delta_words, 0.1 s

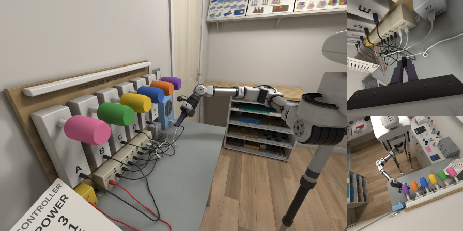R 13 413 752, -57 71 -41, 23 62 75, 12. Base. Camera 1391, -1 43 90, 100 2 0

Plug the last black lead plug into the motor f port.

R left 21 down 1 away 46 tipnear 5 cw 4 tipleft 2 close 12
